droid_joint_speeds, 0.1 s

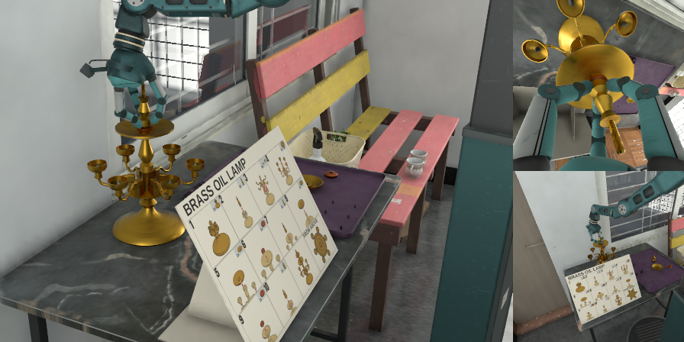R joints -29 50 38 21 -75 120, 551 273 266, -3 -27 -96, -7 -96 27, 22, tips 0 -18 150, 19 11 152, -16 9 151. Torso joints 833. Base. Camera -354 1245 718, 49 -77 -40, -84 -55 3

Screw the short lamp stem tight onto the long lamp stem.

[-0.03, -0.07, 0.14, -0.79, 0.45, 2.23, 0.85, 0.000, 0.000, 0.000, 0.000, 0.000, 0.000, 0.000, 0.000, 0.000, 0.000, 0.000, 0.000, 0.00]
